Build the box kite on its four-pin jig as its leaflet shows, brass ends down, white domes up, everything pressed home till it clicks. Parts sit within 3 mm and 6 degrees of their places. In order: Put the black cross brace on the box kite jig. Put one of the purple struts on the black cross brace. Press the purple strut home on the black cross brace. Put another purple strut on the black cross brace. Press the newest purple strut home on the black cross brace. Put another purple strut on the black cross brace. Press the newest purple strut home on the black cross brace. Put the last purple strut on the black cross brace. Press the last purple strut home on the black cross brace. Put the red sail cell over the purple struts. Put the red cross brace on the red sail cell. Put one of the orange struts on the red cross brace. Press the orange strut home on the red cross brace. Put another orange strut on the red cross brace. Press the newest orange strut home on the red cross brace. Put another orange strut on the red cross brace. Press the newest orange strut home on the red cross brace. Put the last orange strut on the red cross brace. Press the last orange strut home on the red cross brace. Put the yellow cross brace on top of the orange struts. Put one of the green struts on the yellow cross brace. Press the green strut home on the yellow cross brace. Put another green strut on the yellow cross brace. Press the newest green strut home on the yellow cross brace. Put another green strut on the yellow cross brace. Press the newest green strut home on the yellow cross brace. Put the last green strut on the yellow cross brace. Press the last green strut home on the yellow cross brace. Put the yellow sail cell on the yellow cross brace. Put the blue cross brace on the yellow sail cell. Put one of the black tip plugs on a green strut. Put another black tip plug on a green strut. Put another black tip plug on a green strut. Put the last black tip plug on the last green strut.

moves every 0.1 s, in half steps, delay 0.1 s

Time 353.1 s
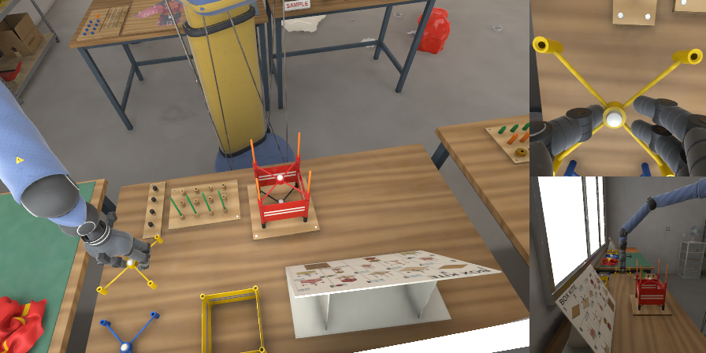C553 R392696328500600499599500512030t500474676i515526678m485527678e337539394

R580428538e509476492
R580428538e509480492
R577428541e513480490
R578426539
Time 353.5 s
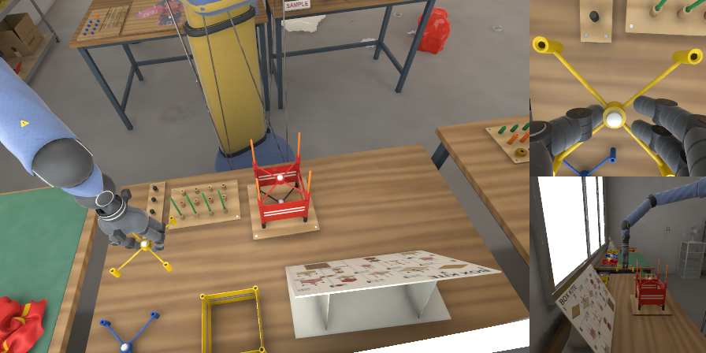C553 R408681336500600499599501512030t500474676i515526678m485527678e338534394

R580426541
R580430541
R578428539
R578428539e530478478
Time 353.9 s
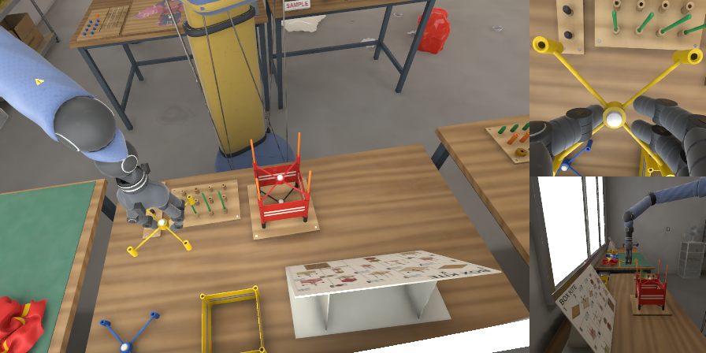C553 R427664345499600499599501512030t500474676i515526678m485527678e341530391

R578428539500498500500e535472479
R580428541
R579428542
R580434544
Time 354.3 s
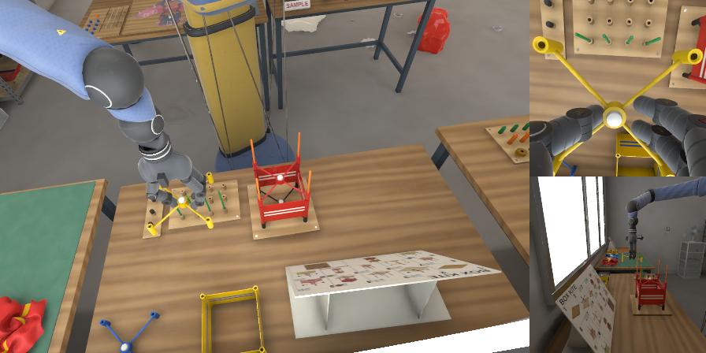C553 R443649353500600498599501513030t500474676i515526678m485527678e348524387

R584440542e559476471
R590452544e563478469
R595464548e572484468
R597478549e583474466
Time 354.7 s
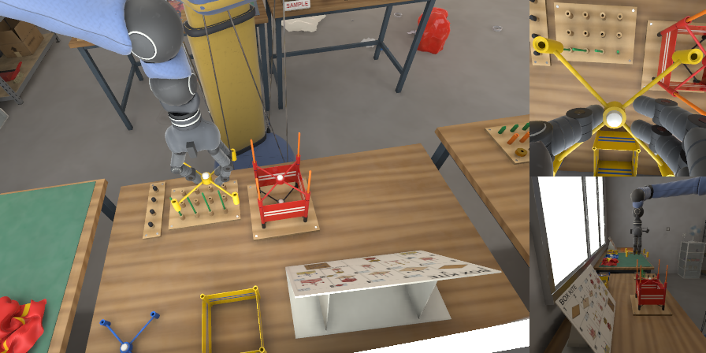C553 R460640361500600499599501513030t500474676i515526678m485527678e362519380

R599484549e593464467
R598490550e598478470
R598490550e590494474
R595492550e591496478
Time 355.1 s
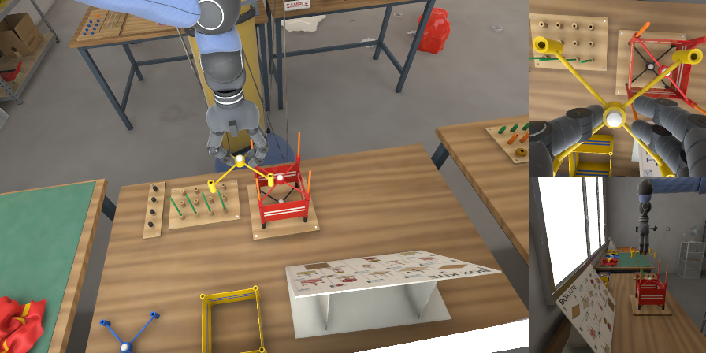C553 R481637371499600499599501513030t500474676i515526678m485527678e384513374

R594492549501498498500
R580500541
R552514528
R524518514
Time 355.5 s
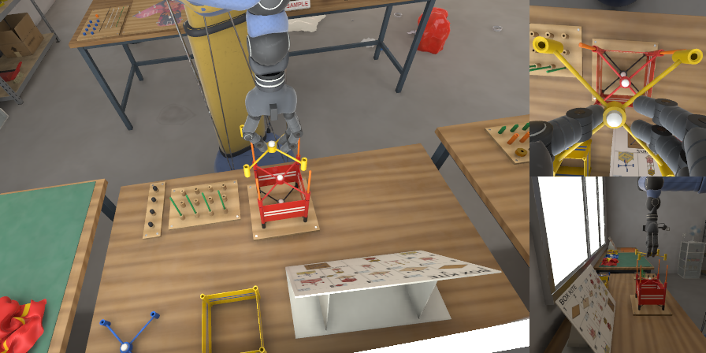C553 R499637380499600499599501514030t500474676i515526678m485527678e400514370

hold
R500500503
hold
hold
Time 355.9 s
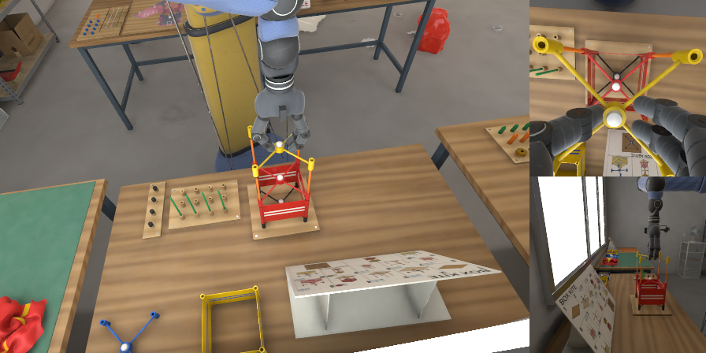C553 R501639381500600500599500514030t500474676i515526678m485527678e401515370

hold
hold
R499500504
R499506504501498498500
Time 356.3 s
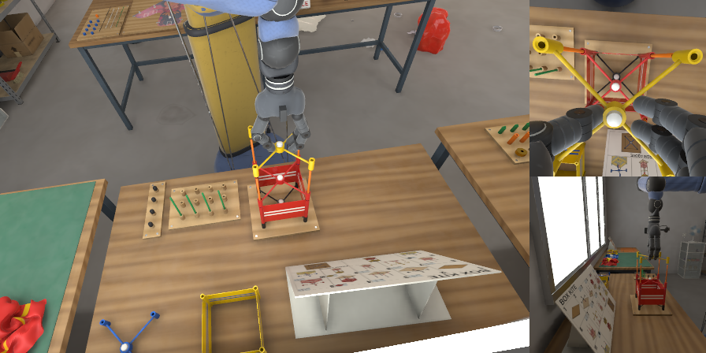C553 R501640381500600500599500514030t500474676i515526678m485527678e401515370

R499508504502498497500
R499506502
R499506502
R502508504
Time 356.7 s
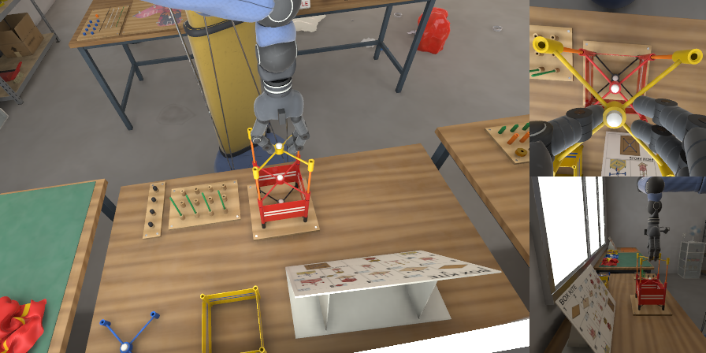C553 R501642381501600501599499515030t500474676i515526678m485527678e400517370

R502508504
R500506503
R500506503
R500508503
